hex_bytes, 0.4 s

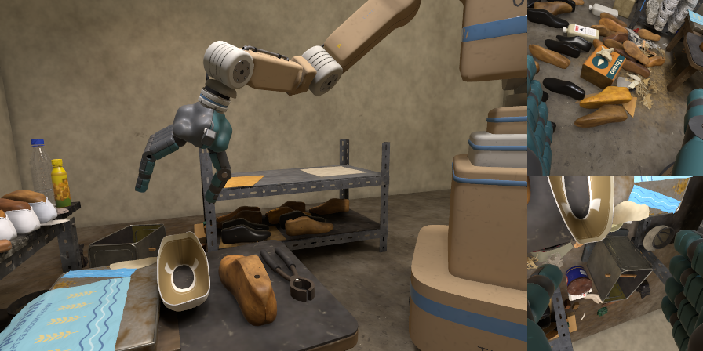R -185 113 625, -46 87 15, -86 -41 -31, 121, tips 0 -75 180, 43 72 183, 14 72 183, -14 72 183, -43 72 183. L 713 103 183, -86 43 -26, -42 -33 85, 156, tips 0 97 180, 43 -93 183, 14 -93 183, -14 -93 183, -43 -93 183. Camera 316, -1 16 99, 100 4 0

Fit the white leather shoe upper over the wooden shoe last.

87474B97380080080039280080080080080080080080080080080080080080080069C7748B7800800800000800800800800800800800800800800800800800800800
